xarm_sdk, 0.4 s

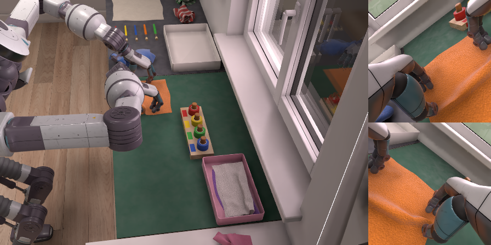R 641 244 21, -1 0 -100, 98 22 -1, 30, tips 22 33 152, 30 81 154, 6 86 155. L 613 444 20, 0 0 -100, -100 -1 0, 36, tips 22 -31 153, 30 -85 154, 6 -88 154. Base. Camera 675 -1175 1287, 7 72 -69, 100 -6 4
right.set_servo_cartesian([640.6, 244.4, 20.9, -179.7, -0.2, 102.6])
right.set_gripper_position(215)
right.move_thumb(21.7, 32.9, 152.5)
right.move_index(30.0, 81.1, 154.3)
right.move_middle(6.0, 85.6, 154.6)
left.set_servo_cartesian([612.6, 443.8, 20.4, -180.0, -0.1, -89.3])
left.set_gripper_position(254)
left.move_thumb(21.7, -30.8, 152.8)
left.move_index(29.9, -85.3, 154.4)
left.move_middle(6.1, -88.0, 154.1)
base.move(0.0, 0.0, 0.0)

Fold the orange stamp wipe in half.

right.set_servo_cartesian([640.9, 242.5, 19.0, -180.1, -0.2, 102.6])
right.set_gripper_position(209)
right.move_thumb(21.7, 32.5, 153.4)
right.move_index(30.0, 81.2, 154.3)
right.move_middle(6.0, 84.2, 154.7)
left.set_servo_cartesian([612.8, 445.1, 20.2, -179.2, 0.0, -89.3])
left.set_gripper_position(278)
left.move_thumb(21.7, -27.6, 152.8)
left.move_index(29.9, -88.2, 154.5)
left.move_middle(6.1, -89.5, 154.1)
